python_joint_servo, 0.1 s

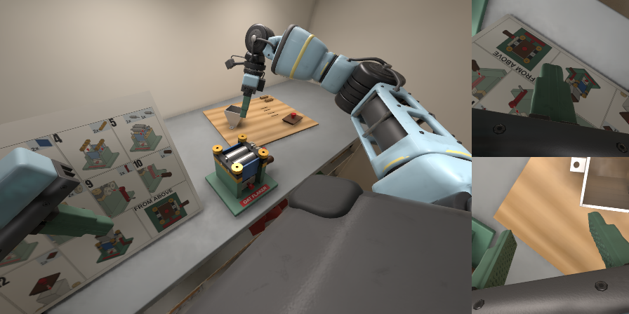R joints 129 59 -86 72 -76 98 -22, 567 -435 112, 2 23 -97, 62 -77 -17, 76. L joints 146 33 -94 118 118 -67 92, 395 29 156, -2 -38 -93, -18 91 -37, 0. Torso joints 363. Base. Head -42 44. Camera 190 -55 388, 54 -48 -69, -67 -75 0
right.servo_j([2.258, 1.036, -1.505, 1.264, -1.330, 1.712, -0.392])
right.gripper.move(0.076)
left.servo_j([2.554, 0.583, -1.647, 2.055, 2.063, -1.170, 1.613])
left.gripper.move(0.000)
torso.move(0.363)
base.move(0.000, 0.000, 0.000)
head.move(-0.730, 0.767)

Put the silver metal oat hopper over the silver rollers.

right.servo_j([2.296, 0.847, -1.560, 0.989, -1.471, 1.749, -0.303])
left.servo_j([2.637, 0.691, -1.653, 2.070, 2.144, -1.312, 1.620])
torso.move(0.361)
